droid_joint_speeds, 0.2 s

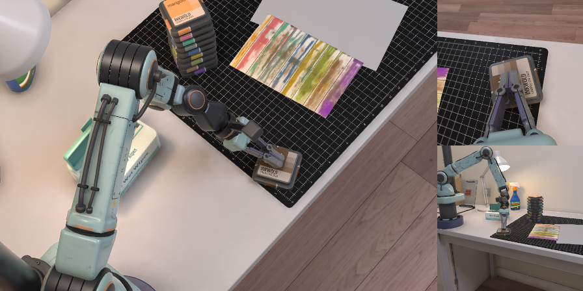R joints -22 59 4 107 51 12 -98, 390 -25 38, 25 -68 -69, -94 -34 -1, 0. Camera -14 -315 1170, 29 31 -91, 62 -78 -7

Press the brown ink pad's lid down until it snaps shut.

[0.00, -0.14, 0.00, 0.07, 0.00, 0.05, -0.05, 1.00]
